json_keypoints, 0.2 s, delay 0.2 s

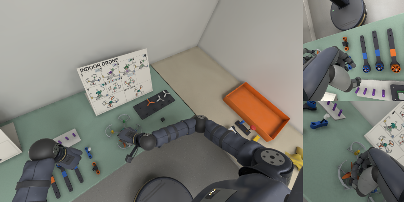R 520 70 26, 7 5 -100, 96 26 8, 0, tips 17 40 104, 20 51 106, 7 44 70, -10 40 62, -21 39 57. L 576 329 123, 56 12 -82, 72 42 55, 16, tips 15 -25 124, 15 -69 126, 7 -43 74, -10 -40 66, -21 -39 59. Base. Camera 303 214 845, 35 -44 -83, -61 -78 16
{"right": {"points": [511.8, 64.5, 145.1, 510.6, 67.7, 24.7, 529.8, 72.9, 26.3], "thumb": [16.8, 40.1, 104.4], "index": [19.6, 50.9, 106.2], "middle": [6.5, 43.9, 70.3], "ring": [-9.9, 40.0, 62.4], "little": [-20.8, 39.4, 56.6]}, "left": {"points": [509.3, 314.7, 221.8, 589.3, 336.2, 133.2, 563.5, 321.3, 113.4], "thumb": [14.9, -25.3, 123.8], "index": [15.4, -68.5, 125.8], "middle": [6.7, -43.5, 74.1], "ring": [-9.9, -40.1, 66.0], "little": [-21.0, -38.8, 59.3]}, "base": [0.0, 0.0, 0.000]}

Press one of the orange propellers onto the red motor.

{"right": {"points": [513.0, 64.6, 130.1, 510.3, 66.6, 9.7, 530.0, 71.9, 11.1], "thumb": [18.4, 47.5, 101.7], "index": [20.6, 43.2, 102.5], "middle": [6.6, 44.0, 64.5], "ring": [-9.7, 40.8, 56.9], "little": [-21.0, 40.5, 52.6]}, "left": {"points": [511.2, 315.2, 220.8, 590.8, 336.6, 131.8, 565.4, 321.9, 112.5], "thumb": [15.0, -25.4, 123.9], "index": [15.3, -68.3, 125.8], "middle": [6.7, -43.2, 73.7], "ring": [-10.0, -40.6, 65.5], "little": [-20.7, -38.9, 59.3]}, "base": [0.0, 0.0, 0.001]}
